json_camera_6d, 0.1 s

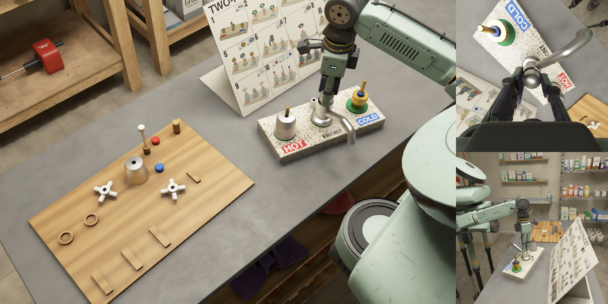R 236 -139 1118, 2 60 80, -28 77 -58, 32. Base. Camera 943, -1 -60 -80
{"arm": {"position": [0.236, -0.139, 1.118], "rotation": [0.961, 0.211, -0.181, -0.278, 0.769, -0.575], "gripper": 0.032}, "base": [0.000, 0.000, 0.000]}

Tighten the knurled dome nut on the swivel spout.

{"arm": {"position": [0.234, -0.139, 1.118], "rotation": [0.956, 0.224, -0.187, -0.292, 0.771, -0.566], "gripper": 0.022}, "base": [0.000, 0.000, 0.000]}
